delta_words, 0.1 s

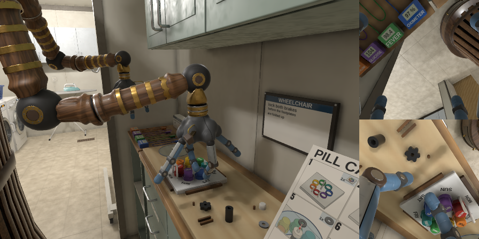R 57 327 618, 5 100 1, -46 2 89, 34, tips 0 -27 179, 143 0 160, 0 27 179, -146 0 158. L -293 256 1175, 0 100 0, 43 0 -90, 195, tips 0 110 179, 110 0 179, 0 -110 179, -110 0 179. Base. Camera 457, -1 25 97, 100 3 0

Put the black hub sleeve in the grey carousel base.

R right 27 down 8 near 42 ccw 10 tipleft 1 close 1t500500500i505500496m500500500r499500499 L away 1 tipaway 0 B500500500
